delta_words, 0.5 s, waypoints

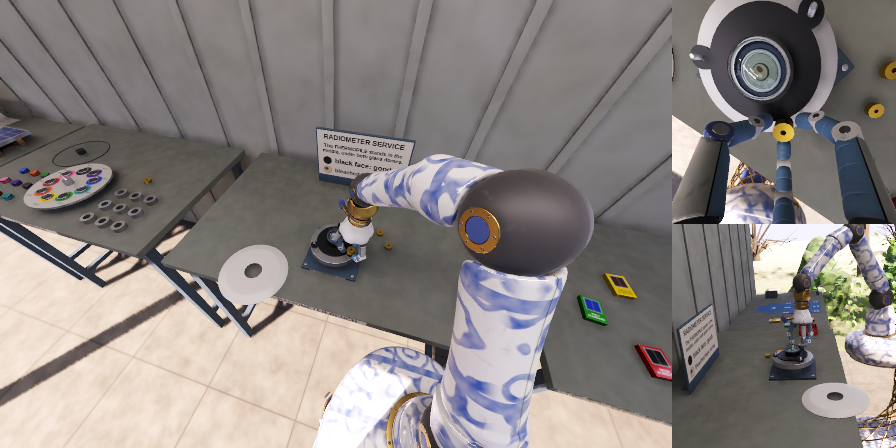R 46 587 422, -8 99 8, 99 9 -7, 31, tips 0 -23 147, 21 12 147, -20 11 147. Base. Head 17 48. Camera 673, 0 74 67, 100 0 0

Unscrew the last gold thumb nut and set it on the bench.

R left 1 near 1 tipaway 2 ccw 23 tipright 2 close 24t500508499i491495499m507496498 B500500500 E499500
